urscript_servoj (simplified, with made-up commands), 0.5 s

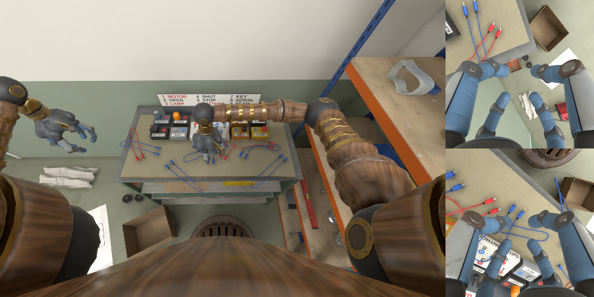R joints 20 68 -99 112 66 -91 10, 496 72 198, 0 0 -100, 11 99 0, 45, tips 0 -32 179, 33 0 179, 0 33 179, -33 0 179. L joints 94 61 -75 108 68 -112 30, 481 634 310, -2 -5 -100, -92 -40 4, 58, tips 0 39 179, 39 0 179, 0 -39 179, -39 0 179. Torso joints 571. Base. Head 0 60. Camera 102 5 918, 50 0 -87, 0 -100 0
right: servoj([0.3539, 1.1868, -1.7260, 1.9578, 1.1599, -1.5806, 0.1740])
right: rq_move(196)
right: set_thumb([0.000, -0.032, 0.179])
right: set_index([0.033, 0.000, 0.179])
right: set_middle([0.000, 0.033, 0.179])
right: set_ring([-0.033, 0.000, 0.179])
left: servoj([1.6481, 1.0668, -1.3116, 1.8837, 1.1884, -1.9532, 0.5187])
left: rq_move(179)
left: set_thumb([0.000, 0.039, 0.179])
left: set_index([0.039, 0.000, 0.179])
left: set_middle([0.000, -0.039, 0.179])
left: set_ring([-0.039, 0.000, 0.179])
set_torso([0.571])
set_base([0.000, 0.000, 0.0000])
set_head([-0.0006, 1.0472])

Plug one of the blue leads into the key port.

right: servoj([0.3965, 1.0133, -1.7644, 1.7960, 0.9811, -1.5291, 0.6279])
right: rq_move(255)
right: set_thumb([0.000, -0.007, 0.167])
right: set_index([-0.001, 0.000, 0.160])
right: set_middle([0.000, -0.001, 0.160])
right: set_ring([0.001, 0.000, 0.160])
left: servoj([1.5690, 1.1211, -1.4924, 1.9027, 1.4590, -1.6971, 0.5887])
set_base([0.000, 0.000, -0.0004])
set_head([0.0014, 1.0476])
